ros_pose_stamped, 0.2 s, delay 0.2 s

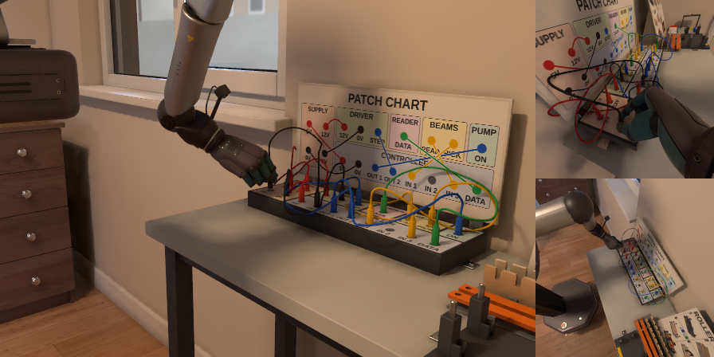R 602 89 62, 68 5 -74, 9 -100 1, 0, tips 15 37 124, 18 58 126, 7 45 63, -10 43 57, -22 41 52. Base. Camera -98 -701 332, 64 73 -25, 75 -66 1
pose: {position: {x: 0.6016, y: 0.0890, z: 0.0624}, orientation: {x: -0.930, y: -0.043, z: -0.364, w: 0.012}}
gripper: {position: 0.0000}
thumb: {thumb_x: 0.0154, thumb_y: 0.0374, thumb_z: 0.1244}
index: {index_x: 0.0180, index_y: 0.0575, index_z: 0.1264}
middle: {middle_x: 0.0067, middle_y: 0.0447, middle_z: 0.0634}
ring: {ring_x: -0.0101, ring_y: 0.0431, ring_z: 0.0567}
little: {little_x: -0.0218, little_y: 0.0413, little_z: 0.0517}
base: {forward: 0.0000, left: 0.0000, turn_left: 0.000}

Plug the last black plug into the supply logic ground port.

pose: {position: {x: 0.6008, y: 0.0905, z: 0.0518}, orientation: {x: -0.932, y: -0.043, z: -0.359, w: 0.014}}
thumb: {thumb_x: 0.0180, thumb_y: 0.0640, thumb_z: 0.1132}
index: {index_x: 0.0214, index_y: 0.0296, index_z: 0.1133}
middle: {middle_x: 0.0067, middle_y: 0.0447, middle_z: 0.0623}
ring: {ring_x: -0.0103, ring_y: 0.0434, ring_z: 0.0563}
little: {little_x: -0.0213, little_y: 0.0413, little_z: 0.0518}
